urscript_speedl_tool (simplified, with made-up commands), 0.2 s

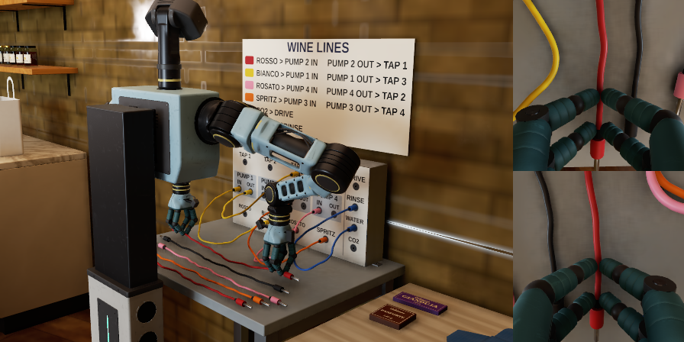R 67 624 1593, 0 100 0, 73 0 68, 1, tips 19 -9 132, 19 8 132, -19 8 131, -19 -11 131. L -251 624 1937, 0 100 0, -76 0 -65, 0, tips 19 10 129, 19 -7 128, -19 -9 130, -19 9 129. Base. Camera 663, 0 21 98, 100 -1 0

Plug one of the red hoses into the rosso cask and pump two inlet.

right: speedl(in_tool([0.106, 0.019, -0.129, -0.04, -0.03, -0.49]), a=5)
right: rq_move(255)
right: set_thumb([0.000, 0.000, 0.000])
right: set_index([0.000, 0.001, 0.001])
right: set_middle([0.000, 0.000, 0.000])
right: set_ring([0.000, 0.000, 0.000])
left: speedl(in_tool([0.014, -0.028, -0.123, 0.01, 0.00, 0.53]), a=5)
left: rq_move(255)
left: set_thumb([0.000, 0.000, 0.000])
left: set_index([0.000, 0.000, 0.000])
left: set_middle([0.000, 0.000, 0.000])
left: set_ring([0.000, 0.000, 0.000])
set_base([0.000, 0.000, 0.00])
